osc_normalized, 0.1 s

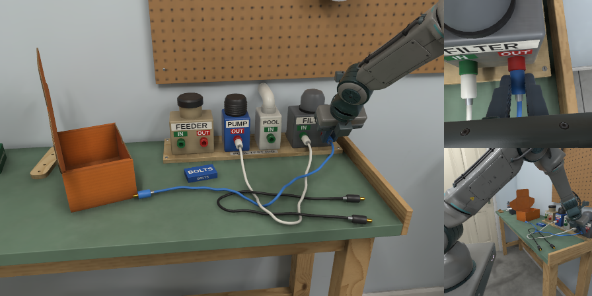R 684 273 881, 52 20 -83, 38 -93 2, 16. Camera -285 277 1333, 85 26 -46, 28 -96 -1

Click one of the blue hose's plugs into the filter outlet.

[-0.032, -0.015, -0.001, 0.000, 0.000, 0.000, 1.00]
